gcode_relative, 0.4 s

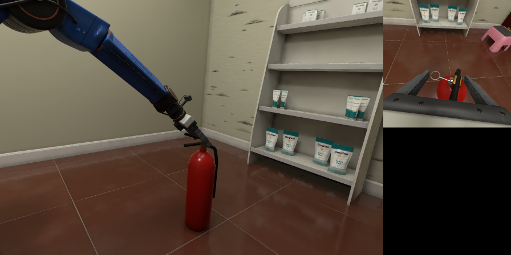R 101 1047 429, 14 69 -71, 98 -21 -1, 110. Camera 784 393 710, -74 63 -23, 64 77 6

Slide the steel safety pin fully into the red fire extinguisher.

G91 G1 X4.7 Y-0.6 Z-0.2 A0.0 B0.0 C0.0 S70.0
